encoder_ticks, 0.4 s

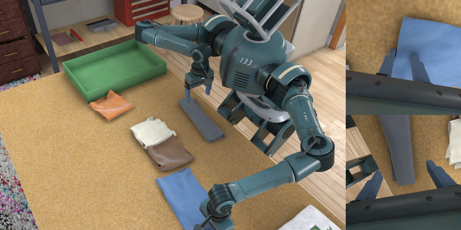R joints 97 23 -81 134 -77 94 21, 249 -49 129, 0 -1 -100, 100 0 0, 90. L joints 101 61 -116 77 -78 74 14, 503 427 13, 0 -5 -100, 0 -100 5, 32. Torso joints 278. Base. Camera 871 787 999, -37 -62 -69, -86 51 1
3152,2313,1128,3570,1172,3121,2292,90,3194,2737,727,2929,1157,2895,2204,32,278,0,0,2048

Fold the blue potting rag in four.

3152,2312,1128,3568,1173,3122,2292,90,3192,2735,727,2931,1157,2891,2207,28,278,0,0,2048
